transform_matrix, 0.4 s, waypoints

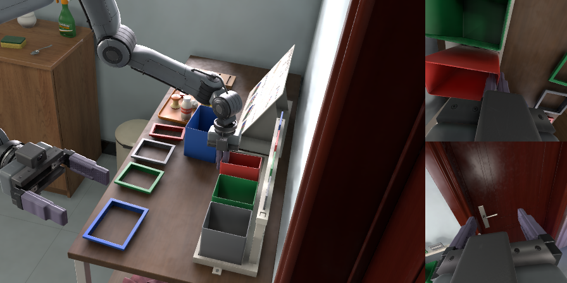R 438 -246 1286, 100 0 -4, 0 -100 0, 94. L 431 388 898, 7 -7 -100, -97 -23 -5, 7. Base. Camera 815 -651 1797, -30 75 -59, 90 44 9
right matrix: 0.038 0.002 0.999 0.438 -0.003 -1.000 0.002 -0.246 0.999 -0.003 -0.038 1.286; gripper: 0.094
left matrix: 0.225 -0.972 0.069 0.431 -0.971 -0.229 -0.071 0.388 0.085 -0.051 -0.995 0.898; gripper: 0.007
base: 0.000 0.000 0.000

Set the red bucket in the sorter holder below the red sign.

left matrix: 0.226 -0.973 0.035 0.430 -0.973 -0.228 -0.035 0.389 0.042 -0.026 -0.999 0.893; gripper: 0.000
